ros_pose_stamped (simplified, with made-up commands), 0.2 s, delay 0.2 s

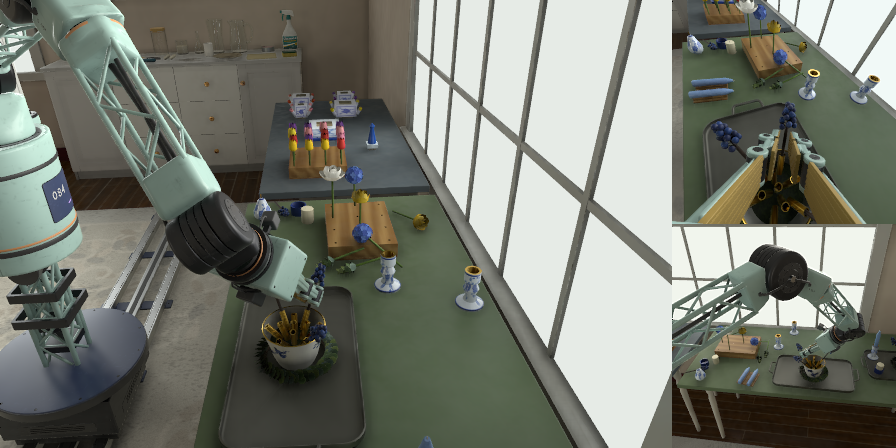R 823 -521 116, 35 57 -74, 86 -51 0, 17. Base. Camera 849 -1296 689, 4 88 -48, 100 -6 -3
pose: {position: {x: 0.8233, y: -0.5213, z: 0.1163}, orientation: {x: -0.812, y: -0.461, z: -0.312, w: 0.175}}
gripper: {position: 0.0170}
base: {forward: 0.0000, left: 0.0000, turn_left: 0.000}

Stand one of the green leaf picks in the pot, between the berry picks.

pose: {position: {x: 0.8137, y: -0.5373, z: 0.1372}, orientation: {x: -0.812, y: -0.461, z: -0.312, w: 0.175}}
base: {forward: 0.0000, left: -0.0002, turn_left: 0.000}
